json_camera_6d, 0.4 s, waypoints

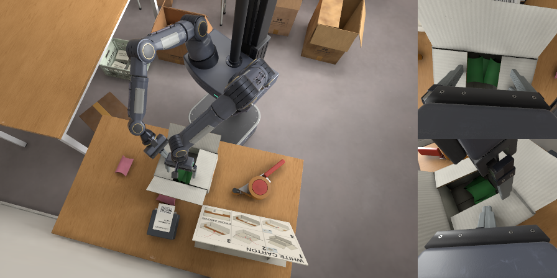R -183 97 1152, 58 67 46, -64 72 -26, 0. L -126 153 1113, -5 57 82, -97 -22 10, 110. Base. Camera 1226, -1 -35 -94
{"right": {"position": [-0.183, 0.097, 1.152], "rotation": [0.508, 0.143, -0.849, -0.639, 0.724, -0.260], "gripper": 0.000}, "left": {"position": [-0.126, 0.153, 1.113], "rotation": [-0.237, 0.790, -0.566, -0.970, -0.221, 0.098], "gripper": 0.110}, "base": [0.000, 0.000, 0.000]}

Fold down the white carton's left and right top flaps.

{"right": {"position": [-0.188, 0.091, 1.146], "rotation": [0.509, 0.146, -0.848, -0.639, 0.724, -0.259], "gripper": 0.000}, "left": {"position": [-0.129, 0.159, 1.131], "rotation": [-0.235, 0.790, -0.566, -0.970, -0.223, 0.093], "gripper": 0.110}, "base": [0.000, 0.000, 0.000]}
